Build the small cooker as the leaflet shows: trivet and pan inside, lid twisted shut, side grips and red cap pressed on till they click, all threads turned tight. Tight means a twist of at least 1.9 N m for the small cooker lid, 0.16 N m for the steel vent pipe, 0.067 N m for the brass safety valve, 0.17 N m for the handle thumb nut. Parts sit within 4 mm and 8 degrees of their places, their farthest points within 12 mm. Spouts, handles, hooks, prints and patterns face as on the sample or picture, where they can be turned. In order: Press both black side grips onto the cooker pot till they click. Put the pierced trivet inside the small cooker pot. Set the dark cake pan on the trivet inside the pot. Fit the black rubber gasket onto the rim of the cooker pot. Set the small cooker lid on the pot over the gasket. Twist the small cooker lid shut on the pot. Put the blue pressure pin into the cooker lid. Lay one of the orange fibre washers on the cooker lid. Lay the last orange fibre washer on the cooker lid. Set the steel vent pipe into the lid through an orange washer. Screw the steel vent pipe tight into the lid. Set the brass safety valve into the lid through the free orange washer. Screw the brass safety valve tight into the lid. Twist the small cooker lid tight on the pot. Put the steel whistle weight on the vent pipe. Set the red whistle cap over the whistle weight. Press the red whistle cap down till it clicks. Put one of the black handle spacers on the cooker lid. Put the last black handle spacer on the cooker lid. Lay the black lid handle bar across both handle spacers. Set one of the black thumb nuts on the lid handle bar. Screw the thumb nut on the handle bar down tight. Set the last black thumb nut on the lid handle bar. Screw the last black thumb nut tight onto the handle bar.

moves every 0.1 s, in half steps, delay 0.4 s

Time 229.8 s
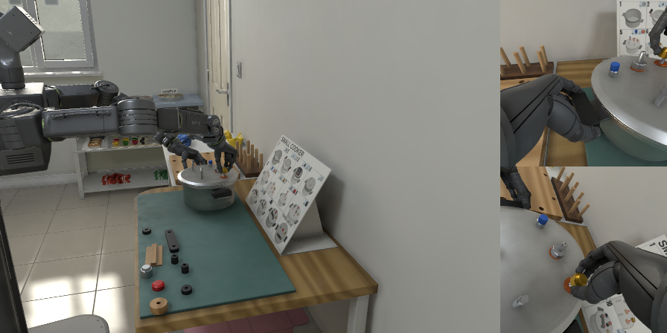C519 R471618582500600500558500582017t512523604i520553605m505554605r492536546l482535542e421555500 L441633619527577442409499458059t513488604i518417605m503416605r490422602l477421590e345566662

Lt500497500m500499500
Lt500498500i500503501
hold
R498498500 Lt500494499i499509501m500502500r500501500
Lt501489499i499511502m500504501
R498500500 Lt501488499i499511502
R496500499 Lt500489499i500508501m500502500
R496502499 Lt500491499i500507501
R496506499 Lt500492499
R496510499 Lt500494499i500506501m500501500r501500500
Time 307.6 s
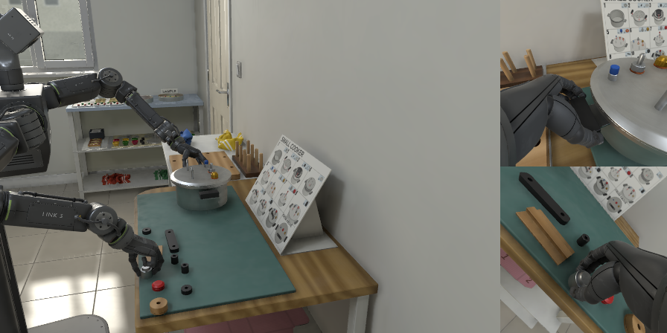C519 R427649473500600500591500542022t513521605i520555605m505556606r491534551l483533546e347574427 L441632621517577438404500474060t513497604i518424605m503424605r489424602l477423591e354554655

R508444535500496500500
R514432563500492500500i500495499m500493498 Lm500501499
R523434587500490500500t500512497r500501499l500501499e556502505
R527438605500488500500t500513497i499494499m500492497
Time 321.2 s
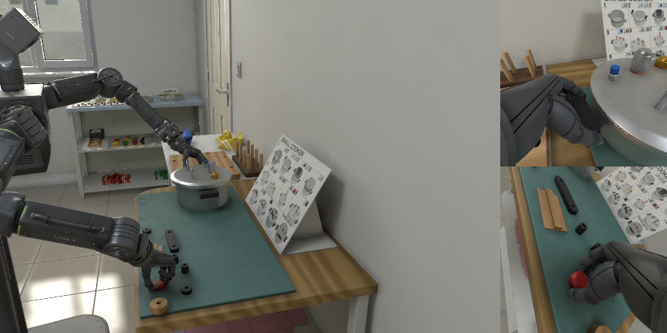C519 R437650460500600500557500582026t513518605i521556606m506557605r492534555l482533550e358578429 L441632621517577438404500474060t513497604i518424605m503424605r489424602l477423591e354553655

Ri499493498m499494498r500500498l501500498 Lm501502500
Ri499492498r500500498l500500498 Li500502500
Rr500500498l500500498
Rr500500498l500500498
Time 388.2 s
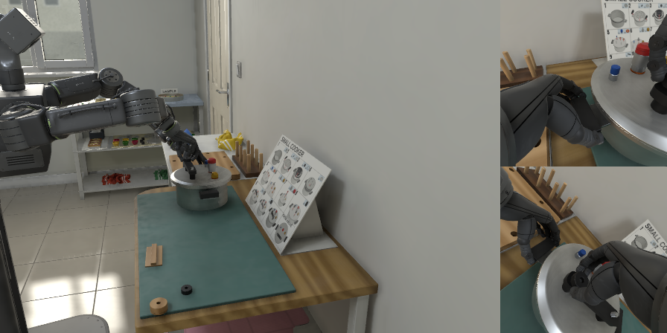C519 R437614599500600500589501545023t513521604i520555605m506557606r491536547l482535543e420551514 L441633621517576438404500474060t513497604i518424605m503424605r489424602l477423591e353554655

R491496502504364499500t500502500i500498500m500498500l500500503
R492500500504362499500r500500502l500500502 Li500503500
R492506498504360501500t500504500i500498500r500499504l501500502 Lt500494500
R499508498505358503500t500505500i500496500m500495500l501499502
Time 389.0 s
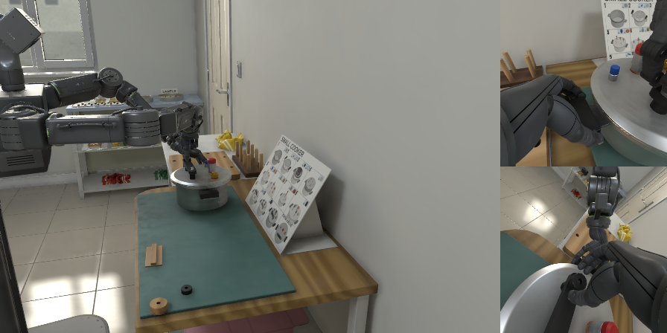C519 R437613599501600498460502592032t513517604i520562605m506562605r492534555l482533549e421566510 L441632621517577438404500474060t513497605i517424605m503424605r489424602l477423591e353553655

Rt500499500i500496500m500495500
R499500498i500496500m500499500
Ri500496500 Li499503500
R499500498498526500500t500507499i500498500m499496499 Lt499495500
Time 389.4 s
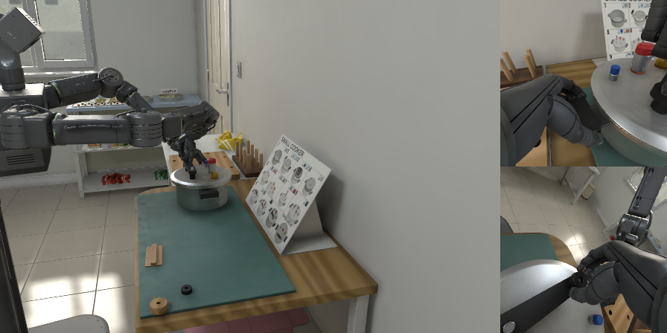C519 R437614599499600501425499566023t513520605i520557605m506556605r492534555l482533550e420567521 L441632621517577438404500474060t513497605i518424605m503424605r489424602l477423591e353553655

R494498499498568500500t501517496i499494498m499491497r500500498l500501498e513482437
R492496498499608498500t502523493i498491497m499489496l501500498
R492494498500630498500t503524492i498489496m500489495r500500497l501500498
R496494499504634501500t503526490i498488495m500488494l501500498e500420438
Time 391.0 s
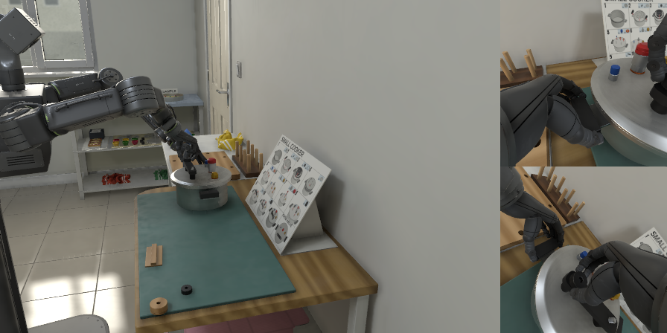C519 R437614599500600500589500546023t511519604i521556605m506556605r492533552l482533547e418544516 L441632621517577438404500474060t513497604i518424605m503424605r489424602l477423591e353554655

R496496501502374499500t500496500i499505500m500505500l500500503
R492498498504372499500t500503500i499499500m500498500r500501503
R491502496504366501500t500509499i499497500r500501502
R493506496503362503500t500503500i500499500m500499500
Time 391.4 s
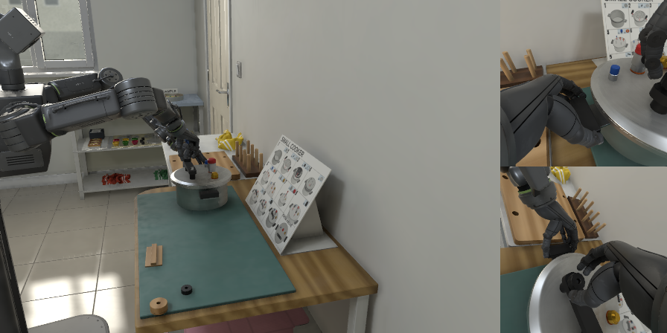C519 R437612599499600498549502587039t513512604i521564605m506565605r492533553l482533547e420546507 L441632621517577438404500473060t513497604i518424605m503424605r489424602l477423591e353554655

R497508497503358503500t500504500i500496500m500495500
R500508498503360503500t500503500e484544622
R500506500503396503500t500503500i500496500m500495500e480512604
R498500500503440503500t500503500i500496500m500495500
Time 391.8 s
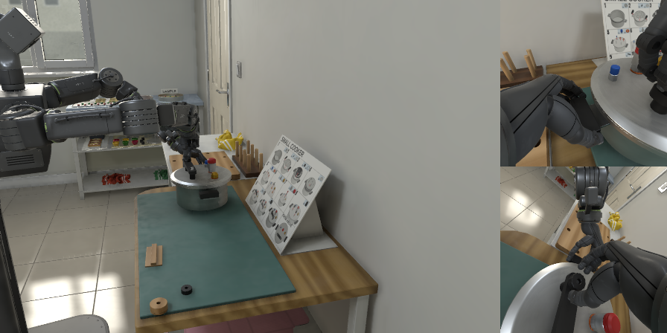C519 R437613599501600498466502594034t513517604i520563605m506564605r492534555l482533550e422560508 L441632621517577438404500473060t512497604i518424605m503424605r489424602l477423591e353554655

Rt500503500m500495500
Ri500496500m500495500
R499498498t500498500i500496500m499500500 Lt500494500
Rt500502500i500499500m500497499
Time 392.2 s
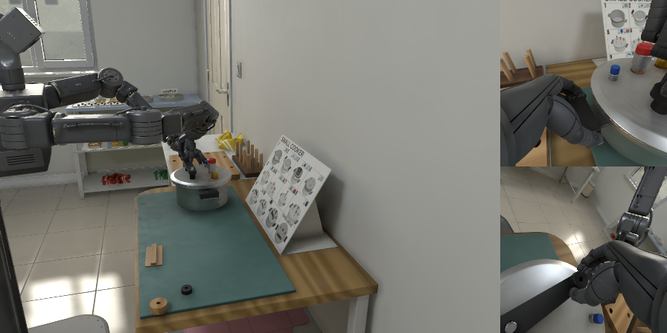C519 R437614599499600500422499562024t513520604i520558605m506557605r492534555l482533550e419565523 L441632621517577438404500474060t513497604i518424605m503424605r489424602l477423591e353554655

R496498499499522498500t501513497i499495499m500492497r500500499l500500499 Lm500501499
R494498499499566498500t502520494i499492497m500489496r500500497l501500498
R492496498500608498500m499491496e517464401 Lt500494501
R492494498502632500500t502521493i499491497m499490496r500500498l501500498 Lt500493501m500501500
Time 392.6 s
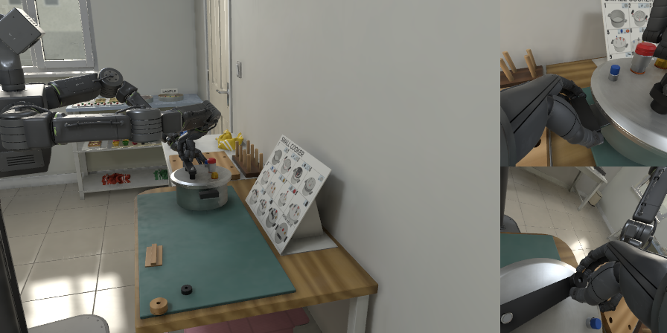C519 R437614599499600500421500561022t513520604i520556605m505556605r492534555l482533550e419565524 L441632621517577438404500474060t513497604i518424605m503424605r489424602l477423591e353554655

R494494499504638501500t503523492i499490497m499489495r500500498l500500498
R500494502504632501500t504525491i498488497m500487495r500500498l500500498e486394470
R503492505504624501500t505526490i498488496r500500498l500500498 Lt500493500
R503492503504616501500r500500498e471396534 Lm500502501
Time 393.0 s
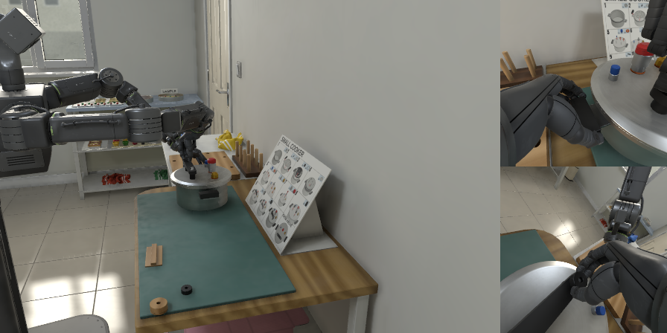C519 R437614599501600498459502591019t512522604i520555604m505554605r492534553l483533548e421560511 L441632621517577438404500474060t513497605i518424605m503424604r489424602l477423591e353553655

R502494499504612499500l500500499e482444535 Li499503500
R499496498502618499500t502513497i499495499m500494498 Lt500494500
R497498497503628497500t499500500i500499500m500500499r500500501l500500501 Lt500495500
R495498497503608497500t499499500i500501500m500501500
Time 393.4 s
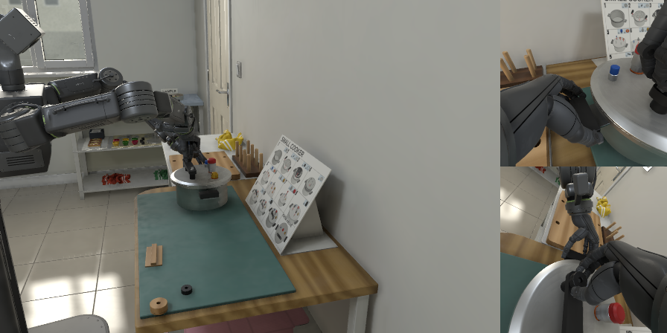C519 R437614599499600498532502595018t512522604i520554605m505553605r492534550l482533545e418542509 L441632621517577438404500474060t512496605i518424605m503423605r489424602l477423591e353553655

R497496497501566496500t500501500i500499500m500498500
R498492500500500498500t501500500i500499500m500499500
R502486500499436498500t501499500i500501500m500500499e507502463 Li500504500
R502484500500394498500t501493500i499508500m500508499r500500501l500500501e511508443 Lt500495500
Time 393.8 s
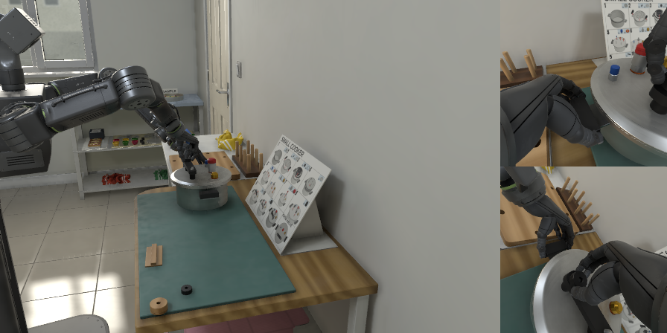C519 R437614599499600500584501554022t511521604i520556605m505555605r492534550l482533546e416538517 L441632621517577438404500474060t512497605i517424605m503424606r489424602l477423591e353553655

R502486500500380498500t501489500i499511500m500512499r500500503e515524444
R498492501502378499500t501493500i500508500l500500501e522558450 Lm500503499
R494496501504378499500t501498500i500503500m500503500r499500503l500500501e528600457
R490500498504376501500t501503500r499500503l500500503
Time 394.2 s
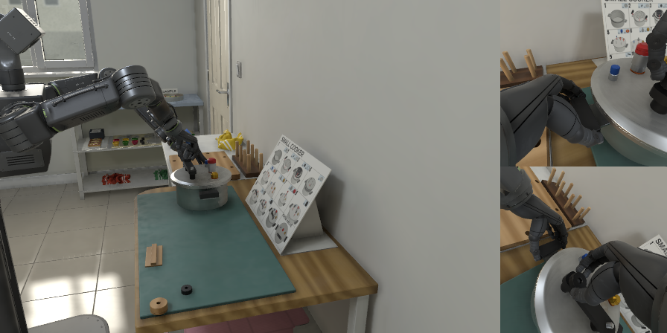C519 R437613599499600499572501569027t511519604i520558605m505558605r492534551l482533546e417538513 L441632621517577438404500474060t513497605i517424605m503424606r489424602l477423591e353553655

R491504494502370500500t501510499i500496500m500496500r500500501 Li501504501
R495506495501362502500t500504500i500497500m500498500r500500501 Lt500496500m500503500
R499508498503356503500t500504500i500495500m500495500
R500508498503364503500t500503500i500495500m500495500e482542621 Le505500495
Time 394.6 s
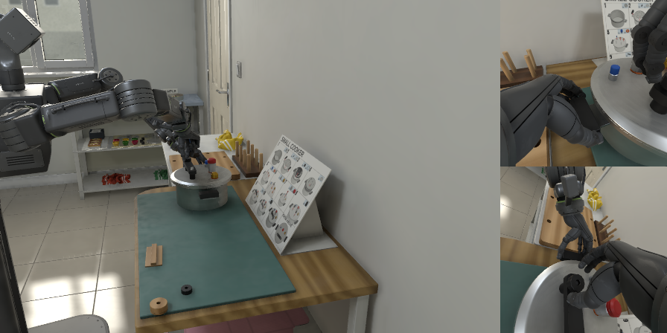C519 R437612599501600498510502599040t512513604i520566605m505566605r491534555l482533548e421550506 L441632621517577438404500474060t512497604i517424605m503424605r489424602l477423591e353553655

R499506498503404503500t500503500i500495500m500495500e483514601 Lt501495500
Rt500503500i500495500m500495500
Rt500503500i500495500m500495500
R499498498500496500500t500499500i500495500m500495500 Li499504500
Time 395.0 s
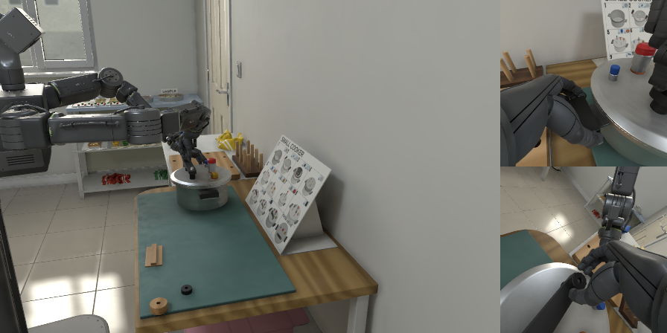C519 R437614599500600499436501577029t513519604i520560605m505561605r491534556l482533550e421565517 L441632621517577438404500473060t512497604i518424606m503424605r489424602l477423591e353553655

R499498498m500498500
Rt500511497i499495498m500495498r500500499l501500499 Lm500502501
Rt502521494i499490496m499491496r500500497l501500498
R497498497500530498500t502524492i498488496m499489495 Lt500494501
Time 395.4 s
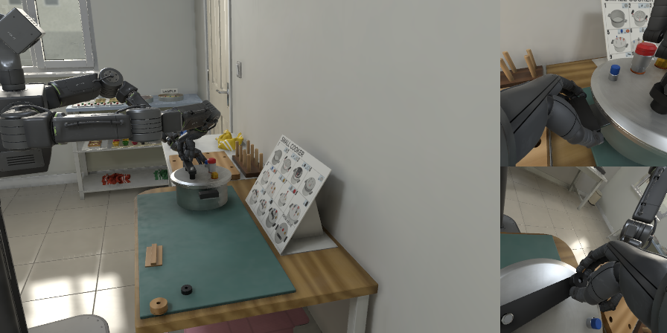C519 R437614599500600500421500561022t513521604i520555606m505556606r491534556l482533550e419564524 L441632621517577438404500474060t513497604i518424606m503424605r489424602l477423591e353554655

R494496501499574498500r500500497l500500498e513480427 Lm500503500
R492496500500614498500t502523492i498488496m500488495l500500498
R494496499500634498500t502525491i498487495r500500498e507432409
R496494499504636501500t502526490i498486495m500488495r500500498l501501498 Lt500494500m500503499
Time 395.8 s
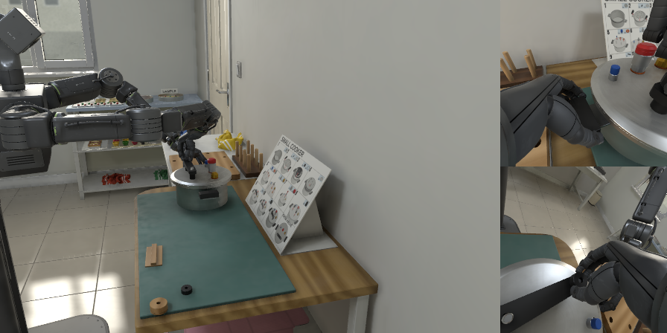C519 R437614599500600500423500564019t513523604i520554605m505555605r492534553l482533548e419564523 L441632621517577438404500474060t513497604i518424606m503424606r489424602l477423591e353554655

R501494502506628501500r500500498 Li500504500
R505494503506618501500i499487496r500500498l500500498e470376524
R504494501504610501500e465390543 Lt500495500
R504494499502606500500i498488496r500500498l500500499e479442538 Li500504500
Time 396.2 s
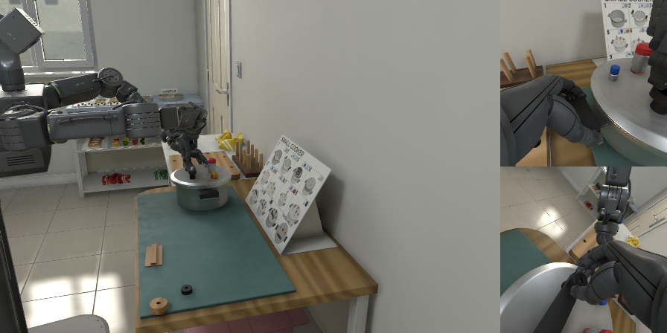C519 R437614599501600498492502600018t513523604i519553605m506555605r492534551l482534545e421554508 L441632621517577438404500474060t513497605i518424605m503424605r489424602l477423591e353553655

R501496496500614498500t501513496i498494498m499494498r500501500e489484537
R499498496502628499500t500499500i499500500m500499500r500500501l500500501
R497498495503608497500i500501500m500501500
R497496497503566497500t499500500i500499499m500499499
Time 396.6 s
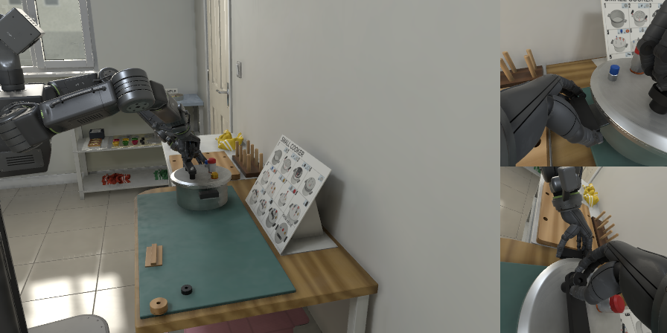C519 R437614599499600499546501589018t513522604i521553605m506555605r492533549l482534544e416537512 L441632621517576438404500474060t512496605i518424605m503424605r489424602l477423591e354553655

R499492498500500498500t499500500i500499499m500500499e500498502 Lt500496500i500504500
R502486500500434500500t500499500i499501500m500501500e507500463
R502484500500394500500t500493500i499508500m500507500r500500501l501500501e514510442
R502488500502382500500t500490500i499512500m500510500r500500503l500499503 Li499504500
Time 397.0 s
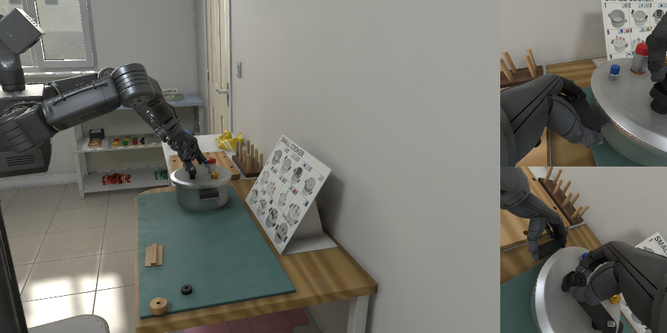C519 R437614599500600500589500545022t513521604i521555605m506557605r492533550l482534545e415537519 L441632621517576438404500474060t513497605i518424605m503424605r489424602l477423591e354553655

R500492502504382499500t499492500i500508500m500507500r500500503e525564444 Lm500503500
R494496501504382499500t499497500r500501503l500500503e532612450
R491498496504378499500t500503500r500500503l500500503
R491502494502370500500t500510499i500497500m499497500r500500502l500500502
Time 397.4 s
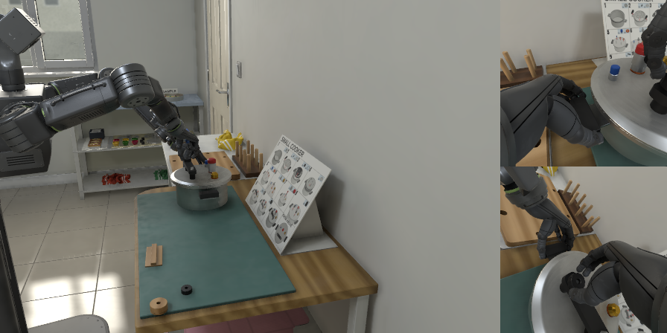C519 R437612599499600498559502581035t513515605i520562605m506563605r492533551l482533546e417538512 L441632621517577438404500474060t513497604i518424605m503424605r489424602l477423591e354553655

R495506495503362503500t500504500i500498500m500498500
R499508498503356503500t500505500i500495500m500495500r500500501
R500510498505362503500t500503500i500495500m500495500e483544619 Le505500495
R499506498503400503500t500504500i500495500e481514600 Li500504501
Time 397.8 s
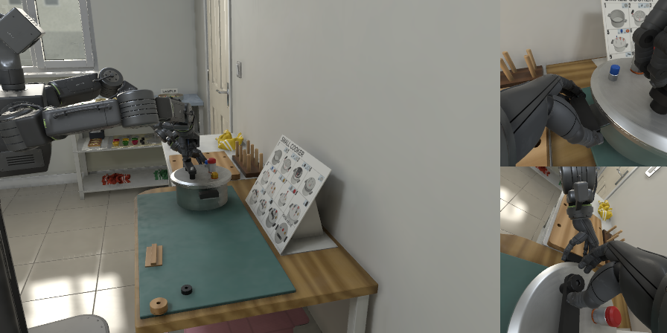C519 R437612599501600498493502600037t513515604i520565605m505565605r492533555l482533550e421555506 L441632621517577438404500474060t512497604i517424605m503424605r489424602l477423591e353553655

R498500500t500503500i500495500m500495500
Rt500499500i500495500m500495500
Ri500495500m500495500 Li500504500
Ri500495500m500500501
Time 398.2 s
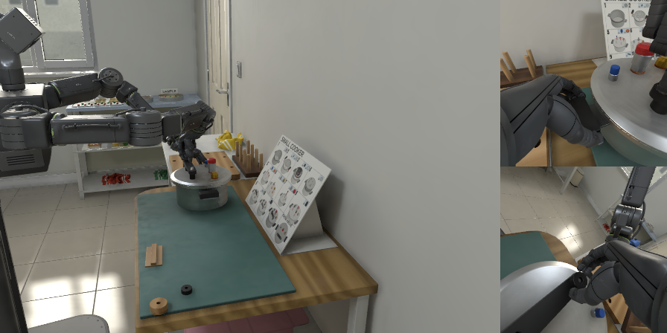C519 R437614599499600500424499565026t513520604i520558605m505559605r492533556l482533550e420565521 L441633621517577438404500474060t513497604i517424605m503424605r489424602l477423591e353554655

R499498498t500507499i500497499m500497499r500500499
R497498497500524498500t501518495i499492497m500492496r500500498l501500498
R494496499500570498500t502521494i498491497m499491496r500500497 Li500504500
R492496498500610498500i498491497e517468401
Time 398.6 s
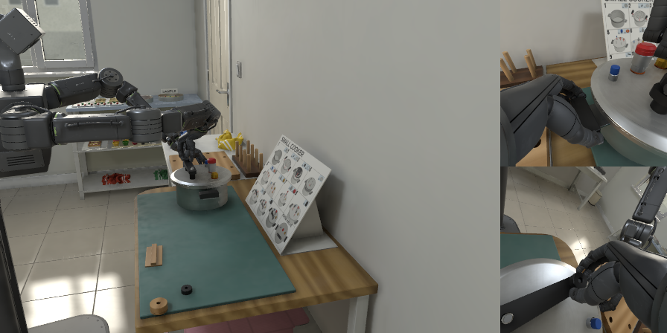C519 R437614599500600500421500561023t513519604i520555606m505556606r492533556l482533550e419565524 L441632621517577438404500474060t513497604i517424605m503424605r489424602l477423591e353554655

R492494498502634500500t503520494i498489497m499491497r500500498l501500498e510438406 Lt500495500
R496494499504638501500t503523492i499488496m500490496r500500498
R500494502504630501500t504526490i499486495m500488495r500500498l500500498 Lm500503501
R503492503504622501500t504527490i498486495r500500498l500500498
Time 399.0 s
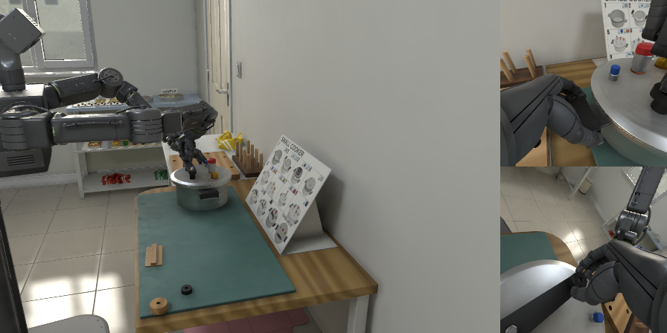C519 R437614599501600499444502583019t512522604i520554605m505554605r492533553l482533548e421563515 L441632621517577438404500474060t513497604i518424605m503424605r489424602l477423591e353554655

R504494501504616501500r500500498e473402535
R502494499504612499500t503525491i497488496m500490496l500500499 Lt501495501m500503500
R499496498502618499500t501512497i499494498m500496498
R497498497502628499500t499500500i501500500m500501500r500500501l500500501 Lt501494501
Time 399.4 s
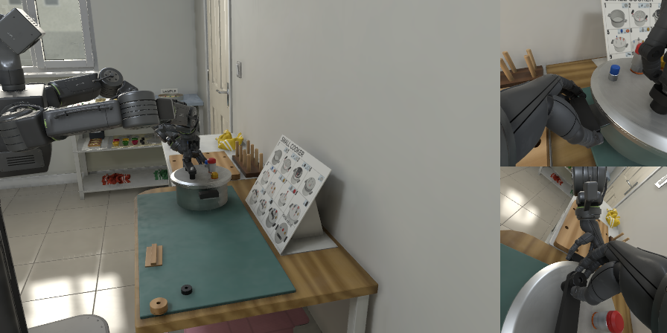C519 R437614599500600498517502599018t512522604i521553605m505553605r492533551l482533546e420546507 L441632621517577438404500474060t512497604i518424605m503424606r489424602l477423591e353554655

R497498497503606497500t500499500i501501500m500501500 Li500504501m500503499
R497496497t500501500i500499500m500499500
R499492498500492498500t501500500i500500499m500499500 Lt500495500
R502486500498430500500t501499500i500502500m500501500e510504459
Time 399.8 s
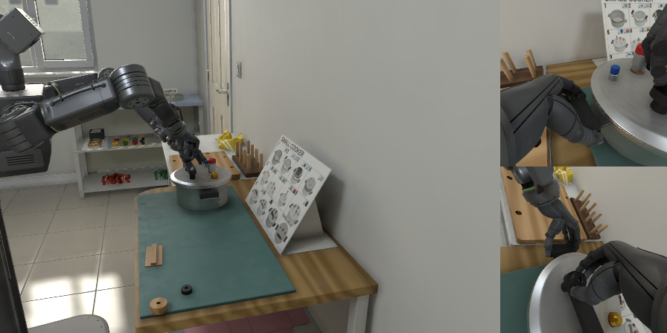C519 R437614599499600499581501559021t512521604i521555605m505555605r492533550l482533545e416536515 L441632621517577438404500474060t513497605i518424605m503424606r489424602l477423591e353553655

R502484500500392500500t501493499i500510499m500508499r500500501l500500501e514512442 Li500505500
R502486500502382500500t501490499i499511500m500513499r500500502l500500502
R498492501502382500500t500494500i499507500m500509500l500500503e527570445
R494496501504382499500t500498500m501503500r500500502l500500503e534618450 Lt500496500
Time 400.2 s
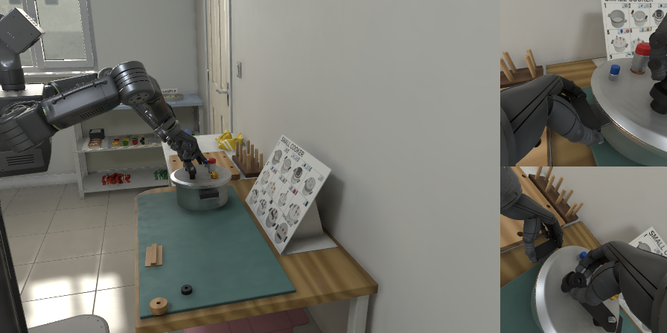C519 R437613599500600499582501558024t512519605i521556605m505556605r492533551l482533546e415536517 L441632621517576438404500474060t513497605i518424606m503424605r489424602l477423591e353553655

R491500496504378501500t500504500i500498500m501497500r499501503
R492504492504368501500t500510500i500496500m500497500
R494506492503362503500t500503500i500498500
R499510498503356503500t500504500i500496500m500496500r500500501 Li500504500
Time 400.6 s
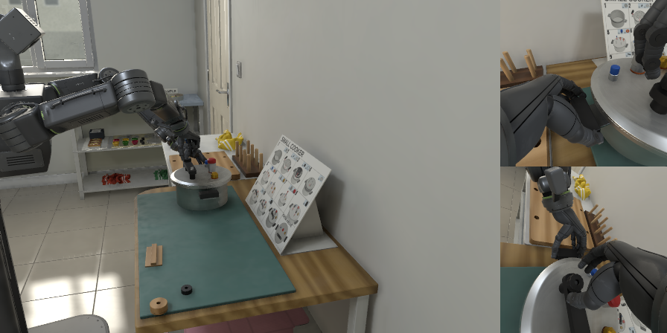C519 R437612600500600498519502598041t513512604i520566605m505566605r492533553l482533549e419545507 L441632621517577438404500474060t513497605i518424606m503424605r489424602l477423591e353554655

R500510498503364503500t500503500i500496500e482540621
R500506500503404503500i500496500m500496500e480512602
Rt500503500i500496500m500496500
Rt500503500i500496500m500496500
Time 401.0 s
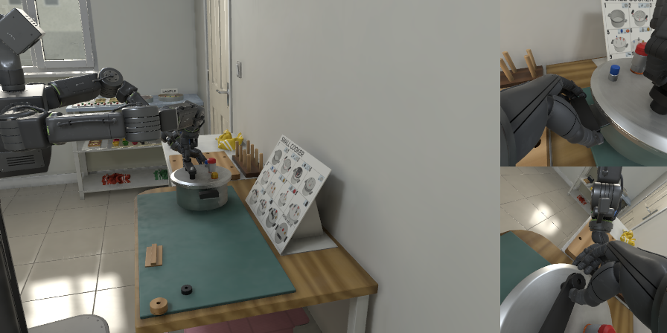C519 R437613599501600498453502588032t513517604i520562605m505563605r491534555l482533550e421563512 L441632621517577438404500473060t512497605i518425606m503424605r489424602l477423591e353554655

Rt500499500i500496500m500496500
Ri499500500m500496500 Li499504500
Rt500506499i499497499m500498499r500500499
R497498497500530498500t501517496i499492498m500493498r500500498l500500498
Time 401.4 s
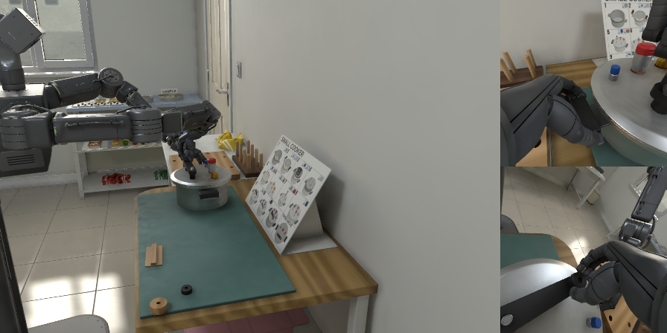C519 R437614599499600500421499561024t513521604i520557605m505558605r491534556l482533550e419565524 L441632621517577438404500474060t513497605i518424605m503424605r489424602l477423591e353554655

R492496498499574498500t502520494i499491497m500492496r500500497l501500498
R490496498500614498500e516462397
R492496498500634500500t503520493i498489497m499491496r500500498l501501498e507434407
R496494499504636501500t504523492i498489497m499490496r500500498
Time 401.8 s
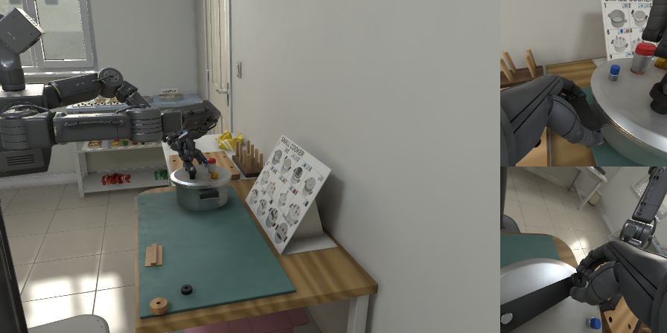C519 R437614599500600500423500564021t513522604i520556605m505556605r491534555l482533549e419564523 L441632621517577438404500474060t513497605i517424605m503424605r489424602l477423591e353554655

R500494502506630501500t505525491i498487497m499488496r500500498l500500498 Lm501502500
R503494503506622501500t506526490i499486496r500500498l500500498
R502494500504614501500r500500498e473404537
R502494499502612500500t504524491i498489496m500492496e483452537 Li501504500m500502500
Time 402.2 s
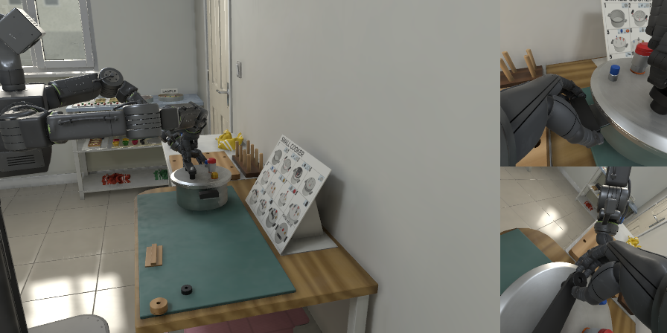C519 R437614599501600498482502598019t511523604i519555605m505555604r492534552l482534547e421555508 L441632621517577438404500474060t513497605i517425605m503424605r489424602l477423591e353553655

R499496498500620498500t501510498i498496499m500497499
R497498497501628496500t500499500i499500500m500501500r500500501l500500501
R496498499503602497500i500501500m500501500 Lt500496500
R496496499503556497500t500501500i500499500m500499500
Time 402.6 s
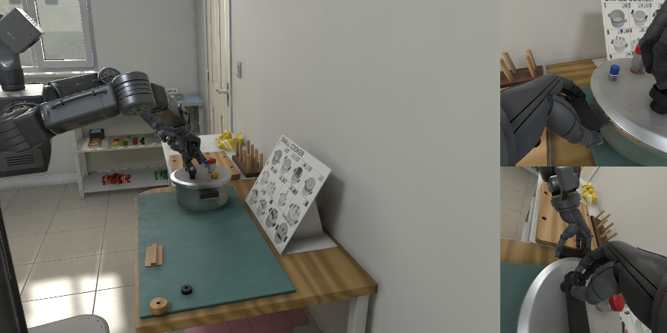C519 R437614599499600499556502583018t512523604i520555605m504553604r492534550l482534545e417539510 L441633621517577438404500474060t513497605i518424605m504424605r489424602l477423591e354553655

R498492500500486498500t501500500i499500500m500499500e499496494
R502486500498426500500t501498500i500502500m500502500 Li499504501
R502484500498390500500t501492500i500509500m500509500r500500502l500500501
R502488500500378500500t501491500i500509500m501512500r500500503
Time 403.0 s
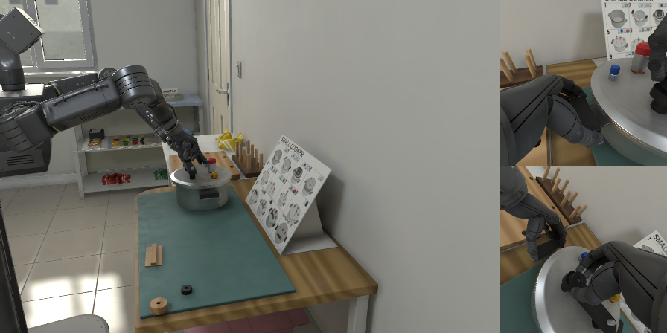C519 R437614599499600501589500546022t511520604i520556606m504555605r492534551l482534546e416538518 L441633621517577438404500474060t513497604i518424605m504424605r489424602l477423591e354553655

R498494501502378499500t501494500m501508500l500500501 Li500504500
R494496499504378499500t500498500m501503500r500500502l500500501e528606459
R491500496504376501500t500503500i500498500m500497500r500500502l500500501 Lm499503500
R491504494503368503500l500500501
